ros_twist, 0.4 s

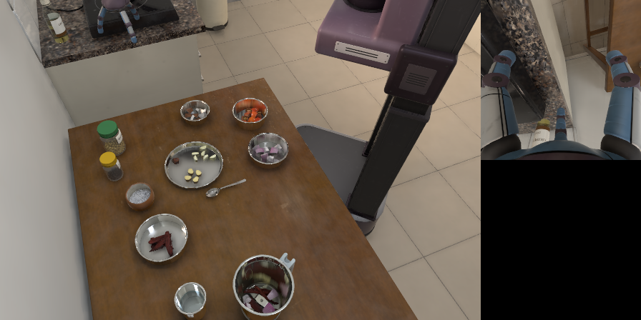R 828 282 985, 0 0 -100, 0 100 0, 142, tips 0 -82 147, 71 41 147, -71 41 147. Camera -46 1189 1756, 26 -55 -80, -91 -41 -1

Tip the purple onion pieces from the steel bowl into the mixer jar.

twist: {linear: {x: -0.216, y: 0.056, z: 0.000}, angular: {x: 0.00, y: 0.00, z: 0.07}}
gripper: {position: 0.142}
thumb: {thumb_x: 0.000, thumb_y: 0.000, thumb_z: 0.000}
index: {index_x: 0.000, index_y: 0.000, index_z: 0.000}
middle: {middle_x: 0.000, middle_y: 0.000, middle_z: 0.000}
